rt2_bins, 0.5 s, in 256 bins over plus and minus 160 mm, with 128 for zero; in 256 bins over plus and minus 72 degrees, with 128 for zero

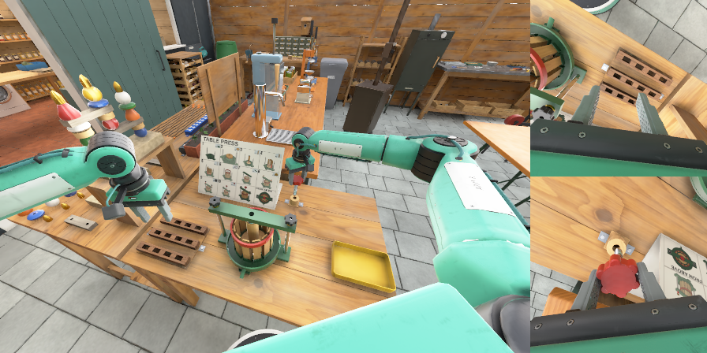R 658 -291 161, 0 0 -100, -13 99 0, 50. L 483 200 293, 1 0 -100, 20 98 0, 51. Base. Camera 138 -20 699, 72 -17 -67, -23 -97 0

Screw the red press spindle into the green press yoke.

0 111 156 165 128 128 195 166 128 128 128 128 128 128 136 128 128 128
